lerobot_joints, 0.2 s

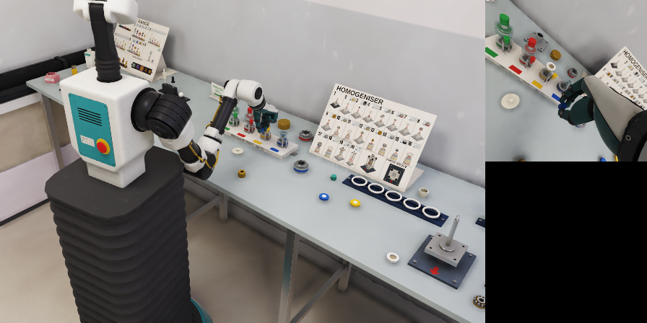R joints 30 -7 103 -13 -96 5, 545 -217 152, 0 0 -100, 99 -17 0, 9, tips 15 33 125, 24 59 126, 7 56 125, -10 41 62, -21 40 56. Torso joints 391. Base. Camera -869 -883 1017, 74 39 -55, 48 -88 2
{"j1.pos": 30.2, "j2.pos": -6.6, "j3.pos": 103.5, "j4.pos": -12.5, "j5.pos": -95.8, "j6.pos": 5.4, "grip.pos": 9, "thumb_x.pos": 15.3, "thumb_y.pos": 33.2, "thumb_z.pos": 125.0, "index_x.pos": 23.6, "index_y.pos": 58.6, "index_z.pos": 125.8, "middle_x.pos": 6.7, "middle_y.pos": 55.6, "middle_z.pos": 125.5, "ring_x.pos": -9.8, "ring_y.pos": 40.9, "ring_z.pos": 62.2, "little_x.pos": -21.0, "little_y.pos": 40.0, "little_z.pos": 56.3, "t1.pos": 390.5, "forward.pos": 0.0, "left.pos": 0.0, "turn_left.pos": 0.0}

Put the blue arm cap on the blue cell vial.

{"j1.pos": 30.3, "j2.pos": -6.8, "j3.pos": 103.3, "j4.pos": -12.9, "j5.pos": -95.7, "j6.pos": 5.3, "grip.pos": 0, "thumb_x.pos": 15.3, "thumb_y.pos": 39.1, "thumb_z.pos": 122.9, "index_x.pos": 22.9, "index_y.pos": 55.2, "index_z.pos": 124.8, "middle_x.pos": 6.5, "middle_y.pos": 52.9, "middle_z.pos": 124.4, "ring_x.pos": -9.9, "ring_y.pos": 41.1, "ring_z.pos": 62.2, "little_x.pos": -20.6, "little_y.pos": 40.0, "little_z.pos": 56.2, "t1.pos": 390.5, "forward.pos": -5.2, "left.pos": -17.9, "turn_left.pos": -1.7}
